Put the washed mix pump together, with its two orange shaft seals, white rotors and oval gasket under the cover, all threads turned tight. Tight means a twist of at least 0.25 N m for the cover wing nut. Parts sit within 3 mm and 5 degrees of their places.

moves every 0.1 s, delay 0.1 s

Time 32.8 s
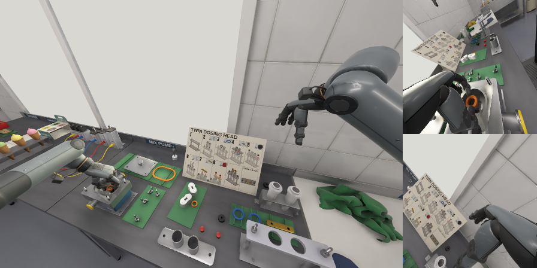C534 R573560345500600500503500600096t517487622i529606623m506607625r482607621e623563264 L395640347503600494402502478013t517474608i526435610m506455565r487458558e379573263

hold
Li499505497
hold
Lt500499499i500504498
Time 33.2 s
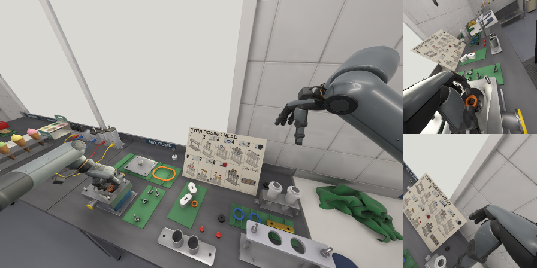C534 R573560345500600500503500600096t517487622i529606623m506607625r482607621e623563264 L395641347503600494402502478013t518474608i526435610m506455565r487458558e380573263

Lt500499500i500501500
Lt500501500i500499500
Li500498500
Lt500503500i500497500
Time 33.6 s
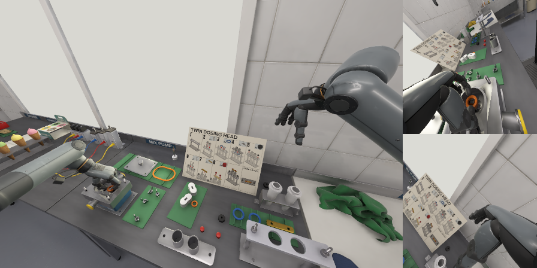C534 R573560345500600500503500600096t517487622i529606623m506607625r482607621e623563264 L395641347503600494402502478013t517475608i526435609m506455565r487458558e380573263

Lt500504500i501494500m500501504r500501503
Lt500503500i500496500m500500506r500501505
Lm500500506r500501506
L501498500m500500505r500501505
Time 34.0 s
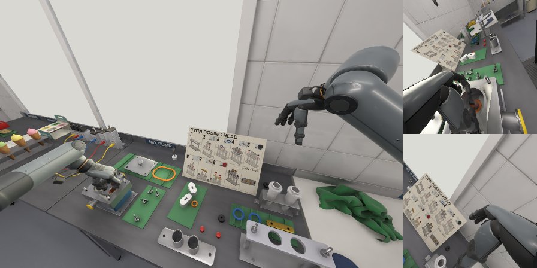C534 R573560345500600500503500600096t517487622i529606623m506607625r482607621e623563264 L395641347503600494402502478019t517478608i526430610m506456568r487459561e380573263

L502490499
L505481498500499500500m500501502
L515477496501497500500m500500502r500500501e493482489
L526479493502495501500e491477483
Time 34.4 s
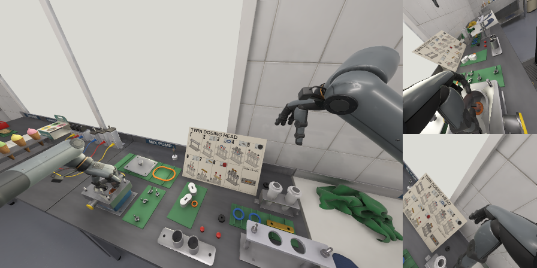C534 R573560345501600500503500600096t517487622i529606623m506607625r482607621e623563264 L396637347503600494403502478019t517478608i526430610m506456573r487460566e379571262

L539487490503492501500e491478479
L549493490505490501500e493479480
L553500492505489501500e495481486
L553506494505489501500
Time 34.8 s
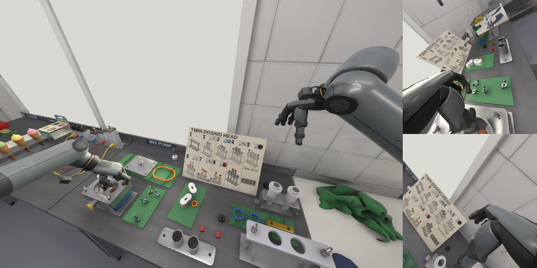C534 R573561345500600500503500600096t517487622i529606623m506607625r482607621e623563264 L414631343501600500406501465019t517478608i526430610m506456575r487460566e375560253

L553510496505489501500
L552512497505490501500
L553513498505490502500
L554514498505491502500
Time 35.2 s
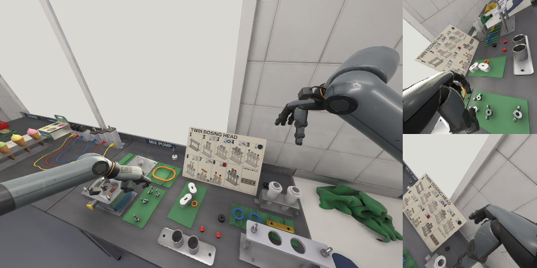C534 R573560345500600500503500600096t517487622i529606623m506607625r482607621e623563264 L434634342499600505412502452019t517478608i526430610m506456575r487460566e375560253

L554515499505491502500
L554516500505491502500
L553516501505491502500
L552517500504490502500
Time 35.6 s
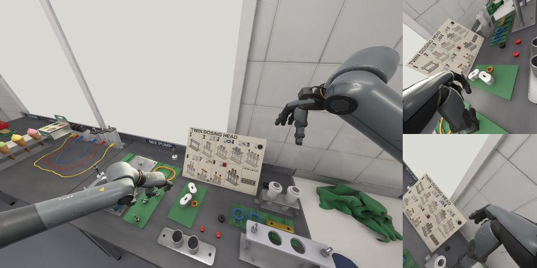C534 R573560345501600500503500600096t517487622i529606623m506607625r482607621e623563264 L460641341494599512420503440019t517478608i526430610m506456575r487460566e381582260

L552517500504491502500
L552517500504492503500
L548517501503494502500
L542517500502496501500
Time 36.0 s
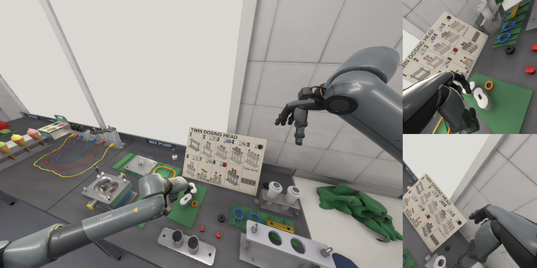C534 R573560345501600500503499600096t517487622i529606623m506607625r482607621e623563264 L479648341490598515427503431019t517478608i526430610m506456575r487460566e392598266

L528517500501498501500
L514515499
L504510499501500500500
hold
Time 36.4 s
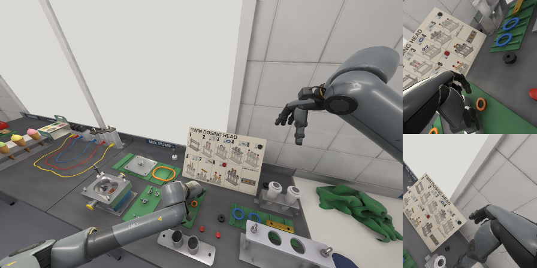C534 R573560345500600500503500600096t517487622i529606623m506607625r482607621e623563264 L492655341488598516430503428019t517478608i526430610m506456575r487460566e403608270

hold
hold
L500508500t500502500i500498500
L500516500t500504500i500495500
